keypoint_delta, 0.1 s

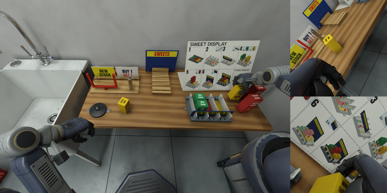R 532 516 461, 21 98 0, 2 0 100, 39, tips 15 18 124, 24 72 125, 7 72 125, -10 40 61, -21 39 55. L -247 513 188, 0 100 0, -51 0 -86, 14, tips 15 -32 124, 24 -61 126, 7 -60 125, -10 -40 66, -22 -40 59. Base. Camera 615, 0 78 62, 100 0 0

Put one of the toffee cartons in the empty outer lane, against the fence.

R463467472500501515499501485t500511498i499494499m500494498r500500498l500500499 L500500500500500500500500500r500500500l500500500 B500500500
